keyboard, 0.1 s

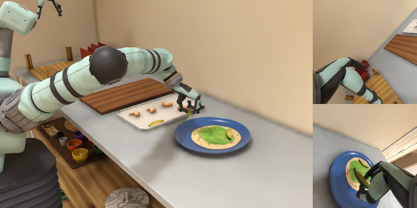R 91 478 1031, 0 100 0, 93 1 -37, 7, tips 14 25 90, 15 52 91, 5 38 53. L -483 206 1550, 0 100 0, -82 0 -58, 81, tips 13 10 103, 18 -89 104, 3 -90 105. Base. Camera 552, -2 39 92, 100 5 0

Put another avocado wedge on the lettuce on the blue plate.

R> d9 f11 s10 q3 x7
